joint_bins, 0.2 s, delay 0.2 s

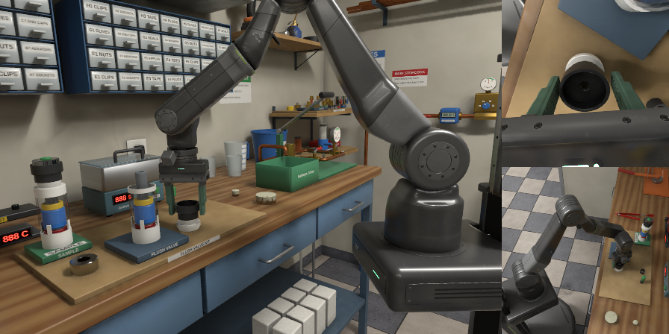R joints 6 44 82 0 53 89, 576 -117 61, 0 0 -100, 100 -8 0, 65. Torso joints 499. Base. Camera 409 684 321, 1 -98 -19, -100 0 -3

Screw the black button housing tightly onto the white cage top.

128 127 128 128 128 43 151 128 128 128 128
